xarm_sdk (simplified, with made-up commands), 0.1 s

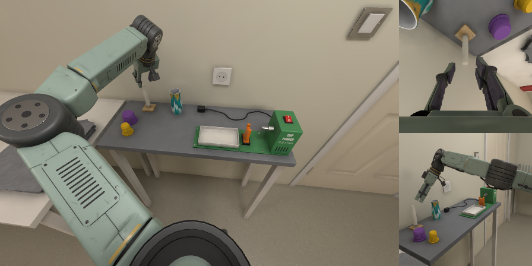R 908 138 188, 49 28 -83, -50 87 0, 44. Base. Head -8 46. Camera 236 -11 523, 69 -10 -72, -14 -99 0
arm.set_servo_cartesian([907.8, 138.4, 188.3, 179.8, 34.4, -150.2])
arm.set_gripper_position(312)
base.move(0.0, 0.0, 0.0)
head.move(-7.9, 46.1)

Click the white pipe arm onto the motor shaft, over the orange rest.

arm.set_servo_cartesian([913.2, 140.7, 181.3, 179.6, 34.9, -150.1])
base.move(-0.2, 0.1, 0.0)
